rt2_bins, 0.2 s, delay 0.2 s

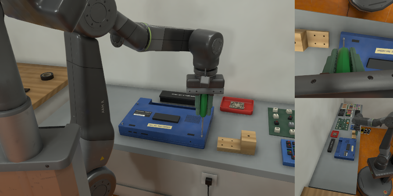R 288 -344 967, 0 1 -100, 11 99 1, 24. Base. Camera -486 -192 1438, 88 3 -47, 0 -100 -5

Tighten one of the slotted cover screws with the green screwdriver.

0 128 128 131 129 127 165 255 128 128 128
